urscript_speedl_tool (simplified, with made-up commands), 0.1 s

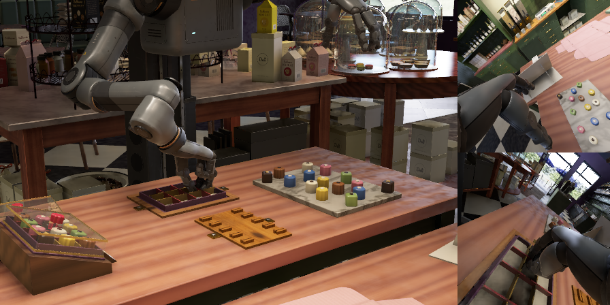R -79 486 1462, 6 99 10, 80 -11 59, 2, tips 17 38 123, 24 57 125, 6 57 124, -14 43 56. L 273 178 1582, 0 100 0, -72 0 70, 96, tips 17 13 122, 29 -106 123, 6 -107 125, -18 -107 121. Camera 506, 0 27 96, 100 1 0

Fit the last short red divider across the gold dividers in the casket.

right: speedl(in_tool([0.004, 0.007, -0.030, 0.00, 0.00, 0.00]), a=5)
right: rq_move(212)
right: set_thumb([-0.004, -0.018, 0.004])
right: set_index([0.000, 0.000, 0.000])
right: set_middle([0.000, 0.000, 0.000])
right: set_ring([0.000, -0.012, 0.019])
left: speedl(in_tool([0.000, 0.000, 0.000, 0.00, 0.00, 0.00]), a=5)
left: rq_move(0)
left: set_thumb([0.000, 0.000, 0.000])
left: set_index([0.000, 0.000, 0.000])
left: set_middle([0.000, 0.000, 0.000])
left: set_ring([0.000, 0.000, 0.000])
